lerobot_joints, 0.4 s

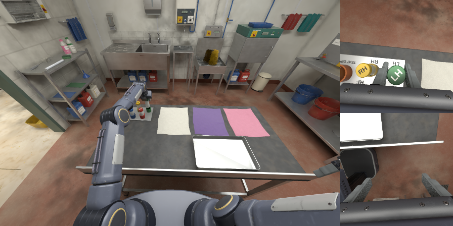R joints 55 -5 -8 87 -10 81 -63, 183 -567 293, 0 0 -100, 0 -100 0, 110. L joints -2 70 4 29 -27 53 7, 800 190 127, 50 -1 -86, -1 -100 0, 34. Torso joints 512. Base. Head 0 45. Camera 55 -1 709, 71 0 -70, 0 -100 0
{"right_j1.pos": 55.3, "right_j2.pos": -5.5, "right_j3.pos": -7.9, "right_j4.pos": 87.0, "right_j5.pos": -9.7, "right_j6.pos": 80.6, "right_j7.pos": -63.2, "right_grip.pos": 100, "left_j1.pos": -2.3, "left_j2.pos": 69.9, "left_j3.pos": 3.6, "left_j4.pos": 28.5, "left_j5.pos": -26.8, "left_j6.pos": 53.4, "left_j7.pos": 7.1, "left_grip.pos": 31, "t1.pos": 512.1, "forward.pos": 0.0, "left.pos": 0.0, "turn_left.pos": 0.0, "pan.pos": 0.0, "tilt.pos": 44.7}

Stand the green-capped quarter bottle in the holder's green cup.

{"right_j1.pos": 55.3, "right_j2.pos": -5.5, "right_j3.pos": -7.9, "right_j4.pos": 87.0, "right_j5.pos": -9.7, "right_j6.pos": 80.6, "right_j7.pos": -63.2, "right_grip.pos": 100, "left_j1.pos": -2.2, "left_j2.pos": 70.4, "left_j3.pos": 3.4, "left_j4.pos": 28.9, "left_j5.pos": -26.9, "left_j6.pos": 52.5, "left_j7.pos": 7.4, "left_grip.pos": 27, "t1.pos": 512.1, "forward.pos": 0.0, "left.pos": 0.0, "turn_left.pos": 0.0, "pan.pos": -0.1, "tilt.pos": 44.7}
